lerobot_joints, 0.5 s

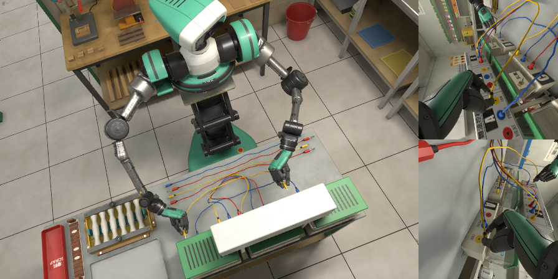R joints 88 54 -128 66 34 30 -14, 637 -341 72, 85 -3 -53, 4 100 0, 0, tips 15 37 124, 16 58 126, 7 45 63, -10 43 56, -22 42 51. L joints 50 35 -36 95 59 -51 -72, 646 121 261, 83 5 -56, -6 100 0, 0, tips 15 -37 124, 16 -59 126, 7 -45 63, -10 -43 57, -22 -41 51. Torso joints 335. Base. Camera 927 -148 1370, -46 4 -88, 33 94 -12
{"right_j1.pos": 88.5, "right_j2.pos": 54.2, "right_j3.pos": -128.2, "right_j4.pos": 66.5, "right_j5.pos": 34.4, "right_j6.pos": 30.4, "right_j7.pos": -14.3, "right_grip.pos": 0, "right_thumb_x.pos": 15.3, "right_thumb_y.pos": 36.7, "right_thumb_z.pos": 124.5, "right_index_x.pos": 16.4, "right_index_y.pos": 58.4, "right_index_z.pos": 126.2, "right_middle_x.pos": 6.5, "right_middle_y.pos": 45.1, "right_middle_z.pos": 63.0, "right_ring_x.pos": -9.8, "right_ring_y.pos": 43.1, "right_ring_z.pos": 56.4, "right_little_x.pos": -21.8, "right_little_y.pos": 41.8, "right_little_z.pos": 50.9, "left_j1.pos": 49.8, "left_j2.pos": 35.0, "left_j3.pos": -36.4, "left_j4.pos": 94.6, "left_j5.pos": 58.9, "left_j6.pos": -50.5, "left_j7.pos": -71.9, "left_grip.pos": 0, "left_thumb_x.pos": 14.7, "left_thumb_y.pos": -37.3, "left_thumb_z.pos": 124.3, "left_index_x.pos": 15.6, "left_index_y.pos": -59.1, "left_index_z.pos": 125.7, "left_middle_x.pos": 6.6, "left_middle_y.pos": -45.1, "left_middle_z.pos": 63.2, "left_ring_x.pos": -10.0, "left_ring_y.pos": -43.2, "left_ring_z.pos": 56.6, "left_little_x.pos": -21.6, "left_little_y.pos": -41.3, "left_little_z.pos": 51.4, "t1.pos": 334.8, "forward.pos": 0.0, "left.pos": 0.0, "turn_left.pos": 0.0}

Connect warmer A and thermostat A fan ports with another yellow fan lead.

{"right_j1.pos": 87.3, "right_j2.pos": 52.4, "right_j3.pos": -128.2, "right_j4.pos": 62.2, "right_j5.pos": 30.5, "right_j6.pos": 34.7, "right_j7.pos": -11.0, "right_grip.pos": 0, "right_thumb_x.pos": 16.1, "right_thumb_y.pos": 46.6, "right_thumb_z.pos": 121.4, "right_index_x.pos": 17.7, "right_index_y.pos": 48.4, "right_index_z.pos": 122.9, "right_middle_x.pos": 6.4, "right_middle_y.pos": 45.1, "right_middle_z.pos": 62.7, "right_ring_x.pos": -9.9, "right_ring_y.pos": 43.2, "right_ring_z.pos": 56.7, "right_little_x.pos": -21.0, "right_little_y.pos": 41.0, "right_little_z.pos": 51.5, "left_j1.pos": 51.2, "left_j2.pos": 33.9, "left_j3.pos": -36.4, "left_j4.pos": 90.0, "left_j5.pos": 65.3, "left_j6.pos": -49.8, "left_j7.pos": -79.7, "left_grip.pos": 0, "left_thumb_x.pos": 15.7, "left_thumb_y.pos": -45.2, "left_thumb_z.pos": 122.1, "left_index_x.pos": 16.7, "left_index_y.pos": -50.8, "left_index_z.pos": 123.5, "left_middle_x.pos": 6.5, "left_middle_y.pos": -45.2, "left_middle_z.pos": 63.8, "left_ring_x.pos": -10.3, "left_ring_y.pos": -43.4, "left_ring_z.pos": 56.6, "left_little_x.pos": -22.0, "left_little_y.pos": -41.1, "left_little_z.pos": 51.8, "t1.pos": 335.2, "forward.pos": 0.2, "left.pos": 0.0, "turn_left.pos": 0.0}
